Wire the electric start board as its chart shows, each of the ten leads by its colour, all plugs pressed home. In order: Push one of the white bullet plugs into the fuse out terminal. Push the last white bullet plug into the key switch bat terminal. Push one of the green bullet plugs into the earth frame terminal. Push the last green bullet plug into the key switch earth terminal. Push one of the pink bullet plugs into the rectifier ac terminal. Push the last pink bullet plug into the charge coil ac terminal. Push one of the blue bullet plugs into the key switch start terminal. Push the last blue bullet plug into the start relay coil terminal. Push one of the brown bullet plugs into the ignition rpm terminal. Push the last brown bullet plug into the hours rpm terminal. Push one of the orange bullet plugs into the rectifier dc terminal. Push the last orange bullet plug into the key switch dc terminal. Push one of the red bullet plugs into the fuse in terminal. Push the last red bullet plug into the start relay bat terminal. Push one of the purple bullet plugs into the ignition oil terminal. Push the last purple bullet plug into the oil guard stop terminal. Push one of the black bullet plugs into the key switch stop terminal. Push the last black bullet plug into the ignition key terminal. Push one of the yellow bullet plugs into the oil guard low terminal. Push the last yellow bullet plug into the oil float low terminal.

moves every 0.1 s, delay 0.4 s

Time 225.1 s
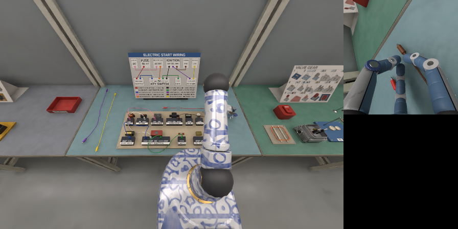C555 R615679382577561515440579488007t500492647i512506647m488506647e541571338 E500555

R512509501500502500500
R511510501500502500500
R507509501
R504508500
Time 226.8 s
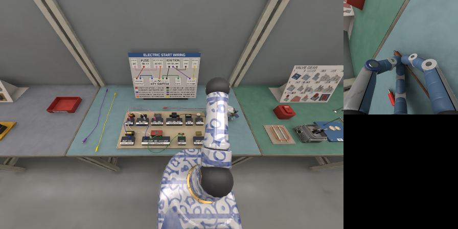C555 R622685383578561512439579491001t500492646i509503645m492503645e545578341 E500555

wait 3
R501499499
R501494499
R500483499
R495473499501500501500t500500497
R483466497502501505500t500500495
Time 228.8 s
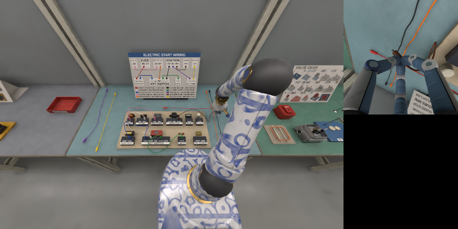C555 R575661373516597521403511523000t500492647i507504644m493504644e559540306 E500555

R445493489500508529500
R449499490500506523500
R458505492500504517500
R474508496499501510500
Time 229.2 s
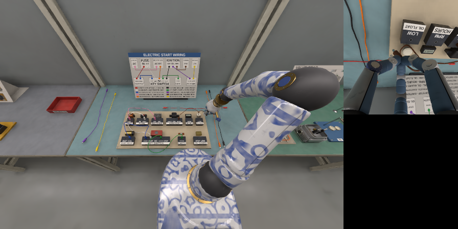C555 R552658368476594524412469536000t500493647i507504644m493505644e572540296 E500555

R489509498
R497506500500500502500
hold
hold
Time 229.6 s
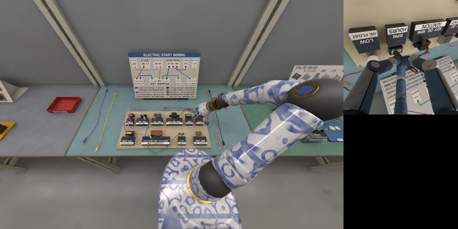C555 R535659364456586525424450542000t500493647i507505644m493505644e581545296 E500555

R498504500
R495508500
R493510501501501501500
R493510501
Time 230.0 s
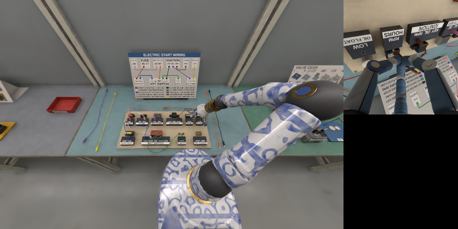C555 R534660364455586525425448542000t500493647i507505644m493505644e582547297 E500555

R495508502
R497505503
R499504504
R499504504
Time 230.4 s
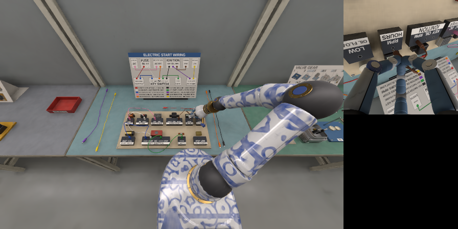C555 R531664365454585526426447542000t500493647i507505644m493505644e583550300 E500555

R498504504
R498503504
R499504504
R499504504
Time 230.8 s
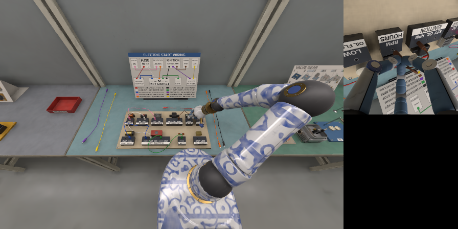C555 R530667366454585526426447542000t500493647i507505644m493505644e583551303 E500555

R501503501
R504502497500500499500
R506502495
R506502495
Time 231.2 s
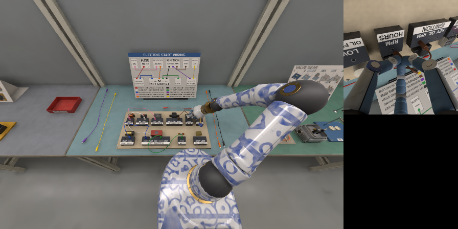C555 R530668368454585526426447542000t500493647i507505644m493505645e583553305 E500555

R504502497t500499499
hold
hold
hold
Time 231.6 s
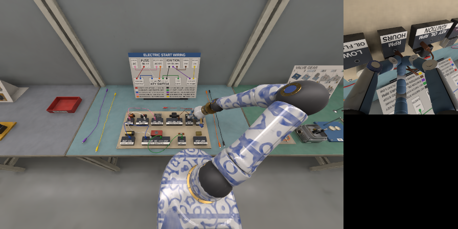C555 R532669366455585526426448542001t500493647i507506644m493506645e584553304 E500555

hold
hold
R501505499
R502508499
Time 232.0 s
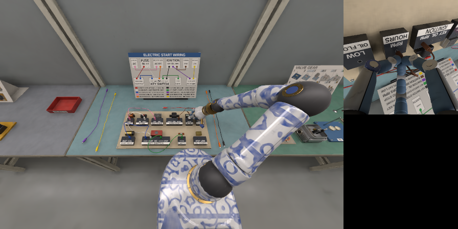C555 R532669366455585526426448542002t500492646i507506644m493505645e585553303 E500555

R502509499
R501509499
R500508499499500499500
R501507499
Rm512493493
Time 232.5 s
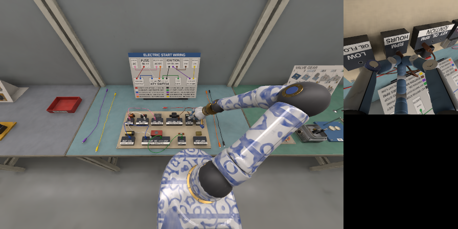C555 R533670366455585527426447542003t500492646i508507645m493507645e586554304 E500555

Rm510494494
R499503500i490493494
R499499500
R498496501i490494494
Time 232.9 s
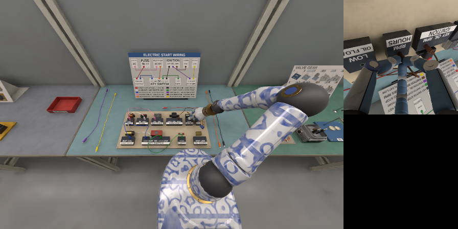C555 R533671366455585527426448542005t500492646i508509645m493509645e586555304 E500555

R498493501
hold
hold
Ri491497495
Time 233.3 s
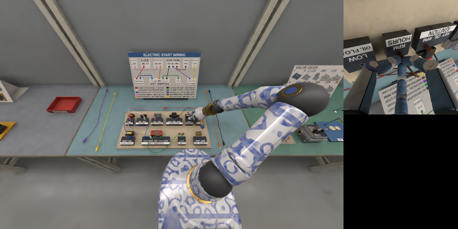C555 R532670366455585526426448542002t500492646i508506644m493506644e585554304 E500555

Ri491496494m510497494
Rm510496494
Ri490495494
Ri508505499m492505499
hold
Ri507505499
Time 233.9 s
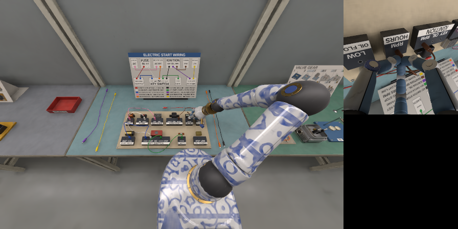C555 R532669366455586526425448542000t500492646i507505644m494504644e584552304 E500555

Ri503502502m496502502
Ri499499503m501499503
Ri497497502m503498502
Ri498498502m502498502
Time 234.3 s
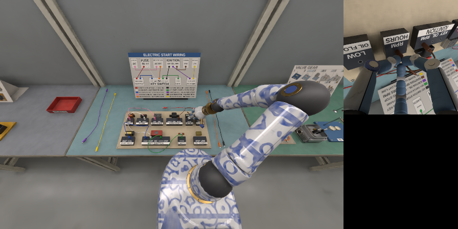C555 R532669366455586526426448542008t500492646i512508642m488508643e584552304 E500555

hold
hold
hold
R501496499
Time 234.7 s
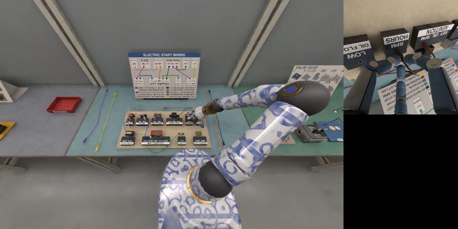C555 R532669366455586526426448542009t500492646i512508645m488508645e584552304 E500555

R503491498
R507484495
R513479492498501500500
R523483484491505499500
R532491477483509497500
